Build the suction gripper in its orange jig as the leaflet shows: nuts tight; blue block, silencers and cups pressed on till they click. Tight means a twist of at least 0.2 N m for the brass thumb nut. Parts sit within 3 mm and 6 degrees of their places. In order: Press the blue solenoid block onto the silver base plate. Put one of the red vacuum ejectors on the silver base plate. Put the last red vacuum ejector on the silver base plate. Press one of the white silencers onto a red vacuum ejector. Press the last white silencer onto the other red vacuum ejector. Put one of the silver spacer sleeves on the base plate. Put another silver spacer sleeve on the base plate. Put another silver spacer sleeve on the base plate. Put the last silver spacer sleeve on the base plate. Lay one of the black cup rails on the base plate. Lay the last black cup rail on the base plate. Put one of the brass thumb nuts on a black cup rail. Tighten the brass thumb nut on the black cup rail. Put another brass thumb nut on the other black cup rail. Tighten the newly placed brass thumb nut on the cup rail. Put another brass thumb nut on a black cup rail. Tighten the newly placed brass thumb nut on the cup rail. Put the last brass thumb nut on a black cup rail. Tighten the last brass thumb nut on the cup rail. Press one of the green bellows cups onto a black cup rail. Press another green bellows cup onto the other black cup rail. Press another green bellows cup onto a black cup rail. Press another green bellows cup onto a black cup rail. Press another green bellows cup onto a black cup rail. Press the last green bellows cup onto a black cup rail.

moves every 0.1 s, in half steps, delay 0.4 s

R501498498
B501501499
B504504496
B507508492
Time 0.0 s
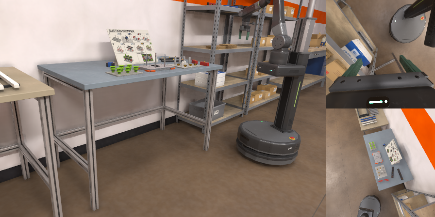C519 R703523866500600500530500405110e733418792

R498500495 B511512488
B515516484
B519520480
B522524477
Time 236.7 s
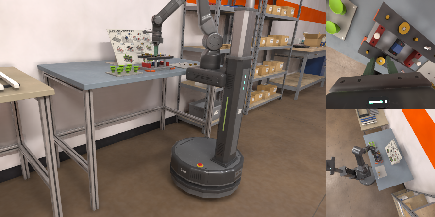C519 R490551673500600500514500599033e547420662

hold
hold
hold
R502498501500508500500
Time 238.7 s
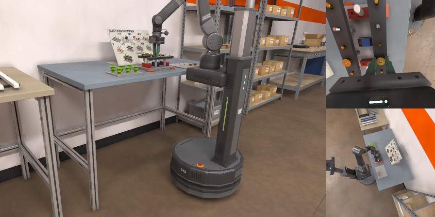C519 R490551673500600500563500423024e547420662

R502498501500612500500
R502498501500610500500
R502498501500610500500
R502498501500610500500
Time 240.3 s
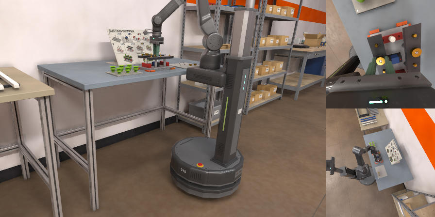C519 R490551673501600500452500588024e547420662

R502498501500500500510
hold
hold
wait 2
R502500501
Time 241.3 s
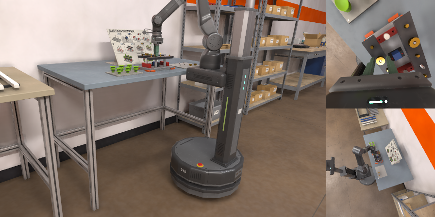C519 R490551673501600500470500595033e547420662

R502498501499390502500
R502498501500390500500
R502500501500390500500
R502500501500390500500
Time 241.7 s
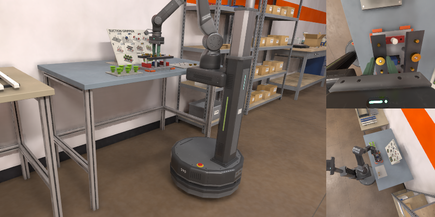C519 R490551673500600500424500565033e547420662

R502500501500390500500
R502498501500388500500
R502498501500388500500
R502498501500390500500
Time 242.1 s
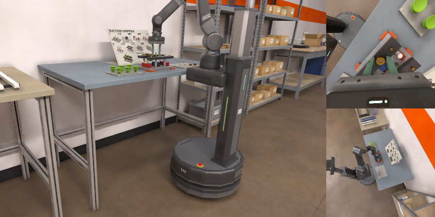C519 R490551673500600500401500489033e547420662

R502500501500390500500
R502500501500390500500
R502500501500390500500
R502498501502390501500
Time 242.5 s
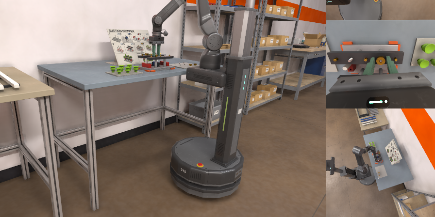C519 R490551673500600500442500418033e547420662

R502498501502390501500
R503498499500390500500
R503500499500390500500
R502500501500390500500
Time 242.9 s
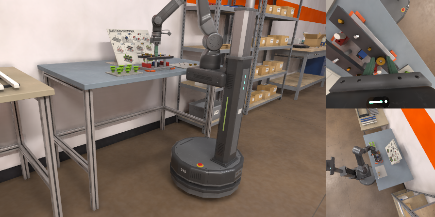C519 R490551673500600500521500402033e547420662

R502498501500390500500
R500498500500390500500
R502500501500388500500
R502500501500388500500
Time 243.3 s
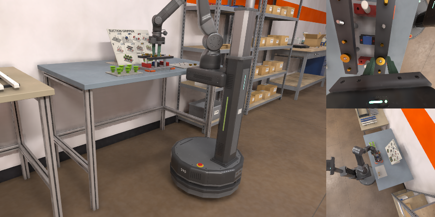C519 R490551673500600500586500450033e547420662

R502498501500390500500
R502498501500390500500
R502500501500390500500
R502500501500390500500
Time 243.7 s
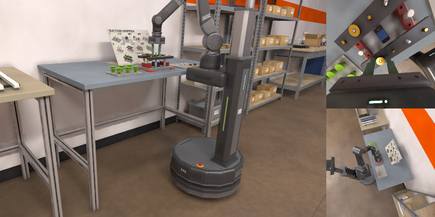C519 R490551673500600500595500530033e547420662

R502498501499414502500
R502498501499458502500
R502500501500490500500
hold
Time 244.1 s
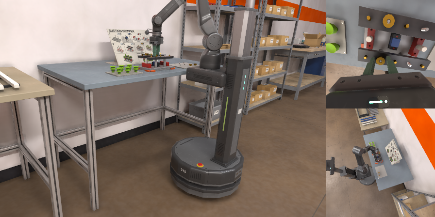C519 R490551673501600500542500591033e547420662

hold
R502498501500500500467
hold
hold
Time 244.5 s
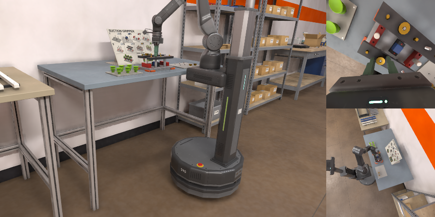C519 R490551673500600500514500599033e547420662

hold
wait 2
R502500501500526500500
R502500501500570500500
R502500501500600500500
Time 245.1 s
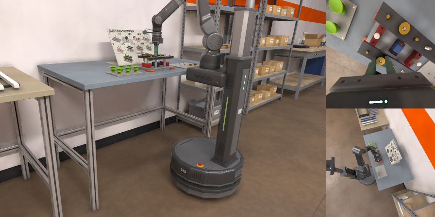C519 R490551673500600500514500599025e547420662

R502500501500610500500
R502500501500610500500
R502500501500610500500
R502500501500610500500
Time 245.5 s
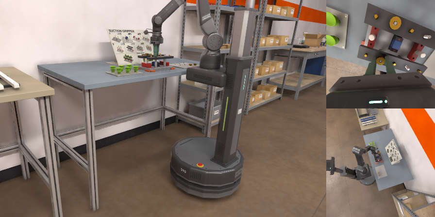C519 R490551673500600500547500588025e547420662

R502500501500610500500
R502500501500612500500
R502500501500612500500
R502500501500610500500
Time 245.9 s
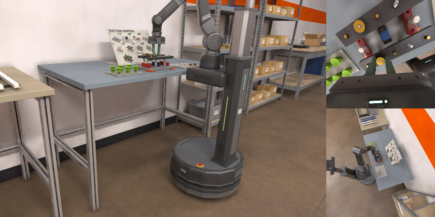C519 R490551673500600500597500525025e547420662

R502500501500610500500
R502500501500610500500
R502500501500610500500
R502500501500610500500
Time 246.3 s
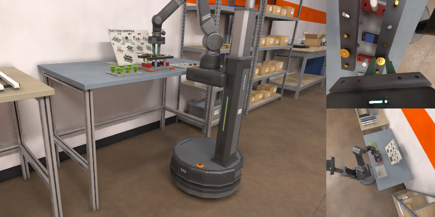C519 R490551673500600500584500445025e547420662

R502500501500612500500
R502500501500612500500
R502500501500610500500
R502500501500610500500
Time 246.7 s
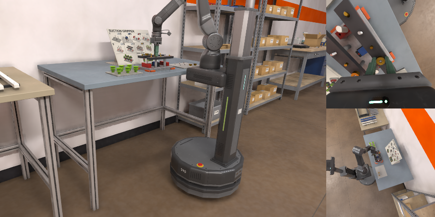C519 R490551673500600500516500401025e547420662

R502500501500610500500
R502500501500610500500
R502500501500612500500
R502500501500612500500
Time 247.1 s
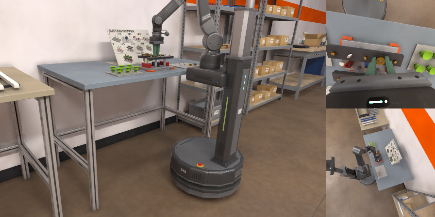C519 R490551673500600500438500422025e547420662

R502500501500610500500
R502500501500610500500
R502500501500610500500
R502500501500610500500
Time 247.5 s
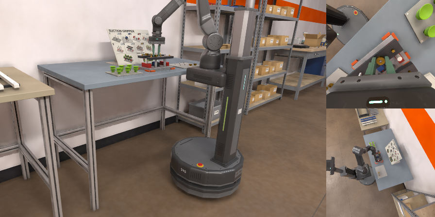C519 R490551673500600500400500494025e547420662

R502500501500612500500
R502500501500586500500
R502500501500542500500
hold
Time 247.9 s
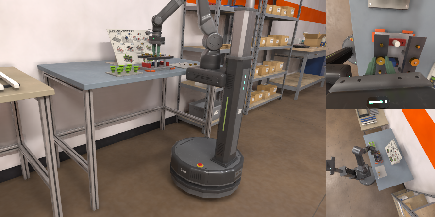C519 R490551673500600500428500569025e547420662

hold
R502500501500500500510
R502500501500500500508
hold
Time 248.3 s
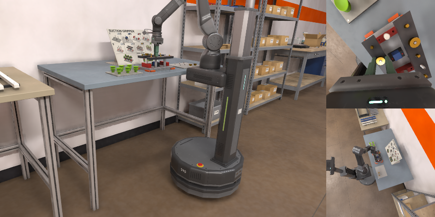C519 R490551673500600500470500596025e547420662

hold
R502498501500492500500
R502498501500454500500
R502498501500414500500
R502500501500394500500
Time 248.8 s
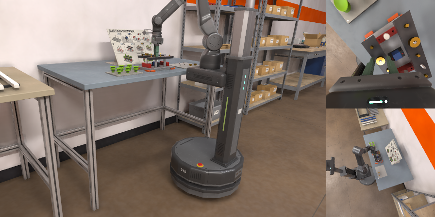C519 R490551673500600500471500596035e547420662

R502500501500392500500
R502500501500392500500
R502498501500390500500
R502498501500390500500
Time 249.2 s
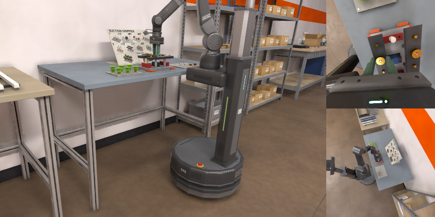C519 R490551673500600500433500574033e547420662

R502498501500392500500
R502500501500392500500
R502500501500392500500
R502500501500392500500
